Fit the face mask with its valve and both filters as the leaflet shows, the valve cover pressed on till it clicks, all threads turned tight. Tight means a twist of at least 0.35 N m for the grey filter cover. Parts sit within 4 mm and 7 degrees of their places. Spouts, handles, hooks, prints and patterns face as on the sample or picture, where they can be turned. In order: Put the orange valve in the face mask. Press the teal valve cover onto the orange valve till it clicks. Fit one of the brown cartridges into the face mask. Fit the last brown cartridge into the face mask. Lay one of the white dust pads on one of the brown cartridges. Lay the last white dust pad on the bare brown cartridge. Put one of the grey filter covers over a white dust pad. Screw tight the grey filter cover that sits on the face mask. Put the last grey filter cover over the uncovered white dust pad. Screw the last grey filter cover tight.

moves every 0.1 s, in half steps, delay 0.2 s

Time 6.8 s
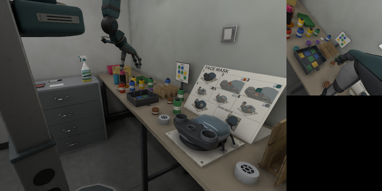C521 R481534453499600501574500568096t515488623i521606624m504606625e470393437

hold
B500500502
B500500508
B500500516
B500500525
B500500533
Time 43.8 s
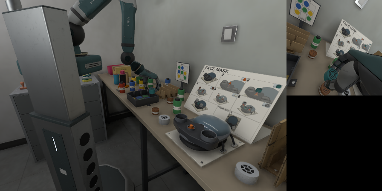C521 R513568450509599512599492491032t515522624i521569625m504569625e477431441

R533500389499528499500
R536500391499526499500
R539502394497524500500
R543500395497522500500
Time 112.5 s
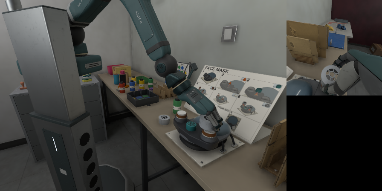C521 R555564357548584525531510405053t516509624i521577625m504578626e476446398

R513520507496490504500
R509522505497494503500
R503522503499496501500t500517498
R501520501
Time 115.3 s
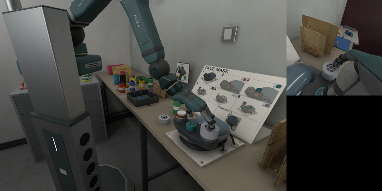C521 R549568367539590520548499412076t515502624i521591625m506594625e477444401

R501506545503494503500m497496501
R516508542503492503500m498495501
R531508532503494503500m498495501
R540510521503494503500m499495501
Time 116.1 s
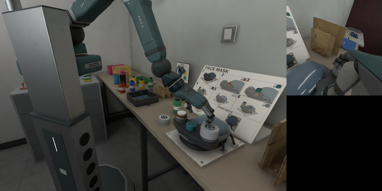C521 R556568374537590523554499416071t515502624i521591625m503585624e480446405

R509508464503506500500m499509502
R492508462501508501500m499510502
R474510470501508501500m498510501
R464510480501508501500m498508501
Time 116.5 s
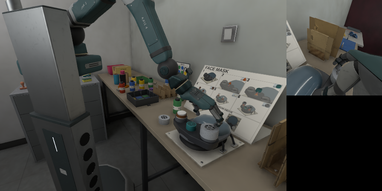C521 R558568367538590521551499414073t515502624i521591625m505588625e480448402

R459508494
R458508510503504503500m497506500
R464508524503502503500
R474508533503498503500m496500500
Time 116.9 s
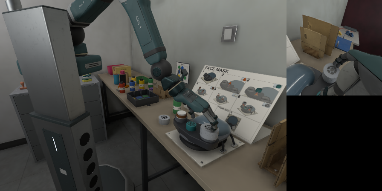C521 R550568365539590520548498412077t515502624i521591625m505596626e477446400

R487508540503496503500m497497500
R502508545503494503500m498493501
R520510543503492503500m499492501
R535510536503494503500m500492501
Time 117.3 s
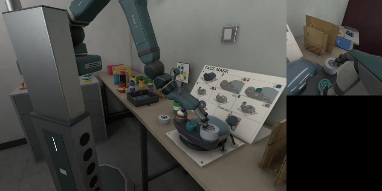C521 R546568372538590521551498414078t515502624i521591625m502598625e477443403

R545510523504496501500m500494501
R547510508503496503500
R542510493503498503500m500498501
R535510483503502503500m501501501
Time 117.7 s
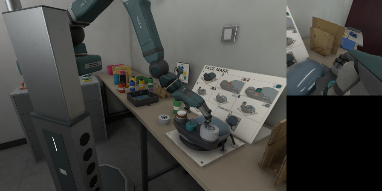C521 R554569375537590522554499416073t515502624i521591625m503588625e480445405

R523510472504506501500m500504501
R510510466503506500500m500507502
R492508465501508501500m499508502
R475508468501508501500m498509501
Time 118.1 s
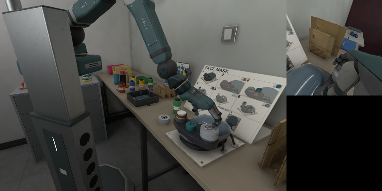C521 R559569369538590522552499415072t515502624i521591625m505586625e481449403

R464508483501508501500m498507501
R459508494m497506500
R461508510503504503500
R463508522503502503500
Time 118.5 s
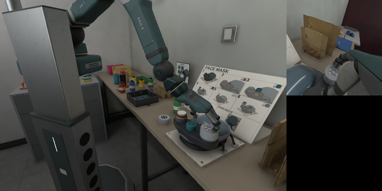C521 R552569365539590520548498412075t515502624i521591625m506593626e478447400

R473508535503498503500m497500501
R486508542503496503500m497498501
R503508544503494503500m497494501
R518508545503492503500m498491501
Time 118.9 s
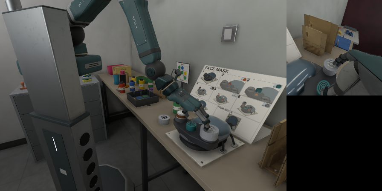C521 R546569370539590520549498413079t515502624i521591625m504601625e477444402

R532508536503494503500m499488500
R543508524504494501500m500488500
R547506511m501490500
R544502497503498503500m501494501
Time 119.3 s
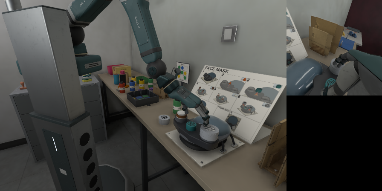C521 R551569375538590522553498416075t515502624i521591625m502592624e479445404

R534498490499496504500
R524494486495492506500m501502501
R512492487488486507500m501503501
R505496489482478510500m501505500
